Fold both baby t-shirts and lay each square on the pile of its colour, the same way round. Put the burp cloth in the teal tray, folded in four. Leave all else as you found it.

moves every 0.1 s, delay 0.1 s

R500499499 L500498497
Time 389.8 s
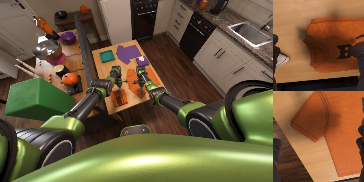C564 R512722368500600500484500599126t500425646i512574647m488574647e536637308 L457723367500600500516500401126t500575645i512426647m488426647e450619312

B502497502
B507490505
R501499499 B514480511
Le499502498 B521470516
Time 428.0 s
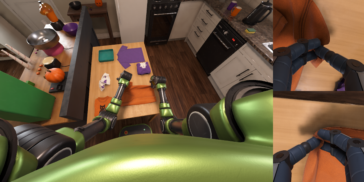C564 R542714371500600505533504406000t500495641i512507644m488508644e553655265 L475703374499600505471495596000t500503641i512495644m488492644e455649271

R500497496502500501500 L501493489502500500500
R501496494 L502490481503500500500
R501495492503500500500 L503488476503500500500
R501495491504500500500 L504488472504500501500
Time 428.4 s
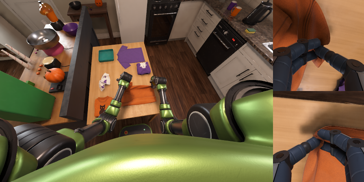C564 R542713369499600507533507406000t500495641i512507644m488508644e553655263 L475700369499600508471492595000t500503641i512495644m488492644e454651265

R501496490505500500500 L504490470504500501500
R501497490505500501500 L504493469504500501500
R501497490505500501500 L504496469504500500500
R501499489505500501500 L504499469504500500500
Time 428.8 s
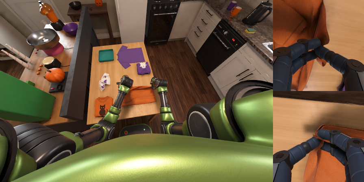C564 R543712367498599512533512407000t500495641i512507644m488508644e554655257 L477697359498599513471487595000t500503641i512495644m488492644e451654255

R502500489505500501500 L504502469504500501500
R502501488506500501500 L504505470505500501500
R501501489507500501500 L504507470505500501500
R501502489507500501500 L504510470505500500500
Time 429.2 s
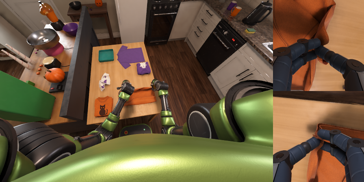C564 R543712364497598518533518407000t500495641i512507644m488508644e554655252 L478698350497598518471482594000t500503641i512495644m488492644e449655247

R501503489507500501500 L504511471505500500500
R501503489507500501500 L504513472505500501500
R501503489507500501500 L504515473504500501500
R501504490507500501500 L503518475504500501500
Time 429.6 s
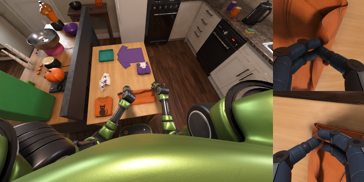C564 R544713360495596527533527410000t500495641i512507644m488508644e554654243 L480703339496597524471476593000t500503641i512495644m488493644e443655236

R502505491506500501500 L503520477504500500500
R501506491506500501500 L503521480504500500500
R501505492505500501500 L503521483503500500500
R501504494504501500500 L502517487503500500500
